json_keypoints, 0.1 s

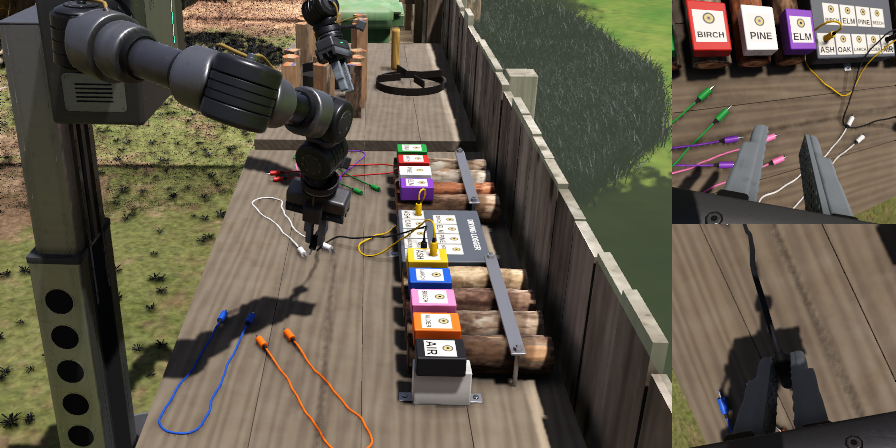R 451 -201 1015, -10 33 -94, 97 -19 -17, 13. L 476 403 1146, 34 -41 -85, -32 -90 31, 27. Base. Camera 589 -1634 1701, -6 91 -42, 100 7 0
{"right": {"points": [463.2, -240.8, 1128.0, 435.7, -198.0, 1018.2, 467.2, -204.1, 1012.7]}, "left": {"points": [435.5, 452.1, 1247.8, 468.3, 381.7, 1153.3, 483.5, 424.1, 1138.8]}, "base": [0.0, 0.0, 0.000]}

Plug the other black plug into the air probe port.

{"right": {"points": [461.8, -290.5, 1129.9, 452.4, -229.4, 1026.6, 470.6, -236.7, 1022.6]}, "left": {"points": [435.1, 452.0, 1247.6, 467.9, 381.7, 1153.1, 483.1, 424.1, 1138.6]}, "base": [0.1, 0.0, 0.000]}
